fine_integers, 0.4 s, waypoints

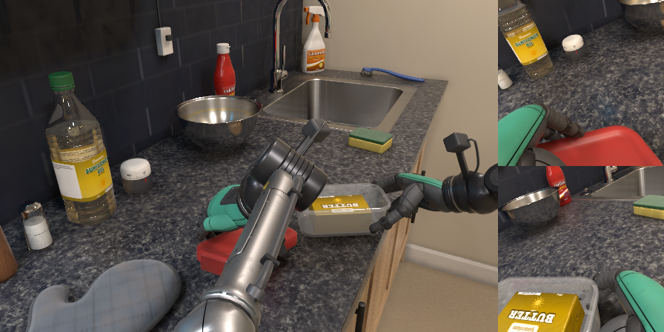R 392 -419 23, 68 41 -61, 50 -86 -2, 69, tips 15 7 124, 24 93 125, 6 89 125, -10 42 57, -22 42 51. L 528 -221 58, 0 -34 -94, -99 10 -3, 90, tips 16 8 124, 20 -92 128, 4 -102 126, -13 -100 122, -28 -106 101. Camera 278 208 429, 45 -77 -45, -87 -49 -3
39195,-41933,2339,-25350,-6744,-12327,6938,1516,670,12446,2374,9310,12541,579,8906,12496,-983,4163,5662,-2178,4156,5114,52776,-22105,5806,19289,-21365,3750,8986,1623,812,12422,2041,-9189,12786,385,-10158,12589,-1315,-10035,12157,-2850,-10603,10114

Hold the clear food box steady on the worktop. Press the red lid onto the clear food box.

39188,-41914,2378,-25341,-6753,-12333,5435,1615,2063,12379,2353,8760,12580,588,8056,12421,-1066,4204,5615,-2118,4085,5164,52824,-22128,8559,15986,-23630,3195,7518,1423,-488,12722,2041,-9389,12586,393,-9529,12594,-1198,-9465,12229,-2799,-10436,10294
